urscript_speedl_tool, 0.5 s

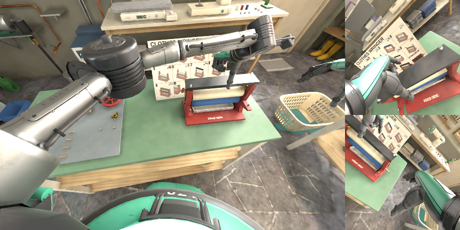R 479 293 303, -1 100 0, -26 0 97, 96, tips 15 -12 123, 21 106 124, 4 106 125, -13 107 122, -28 104 102. L 207 327 424, -1 100 0, 11 0 -99, 71, tips 15 11 123, 16 -106 124, 6 -44 77, -10 -40 66, -21 -39 60. Base. Head 6 50. Camera 546, -1 82 58, 100 1 0

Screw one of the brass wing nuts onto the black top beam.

speedl(in_tool([0.000, 0.000, 0.000, 0.00, 0.00, 0.00]), a=5) # right
rq_move(0) # right
set_thumb([0.000, 0.000, 0.000]) # right
set_index([0.000, 0.000, 0.000]) # right
set_middle([0.000, 0.000, 0.000]) # right
set_ring([0.000, 0.000, 0.000]) # right
set_little([0.000, 0.000, 0.000]) # right
speedl(in_tool([-0.043, -0.001, -0.019, 0.00, 0.00, -0.02]), a=5) # left
rq_move(115) # left
set_thumb([0.000, -0.026, 0.003]) # left
set_index([0.000, 0.027, 0.002]) # left
set_middle([0.000, 0.000, 0.000]) # left
set_ring([0.000, 0.000, 0.000]) # left
set_little([0.000, 0.000, 0.000]) # left
set_base([0.000, 0.000, 0.000])
set_head([0.00, 0.00])
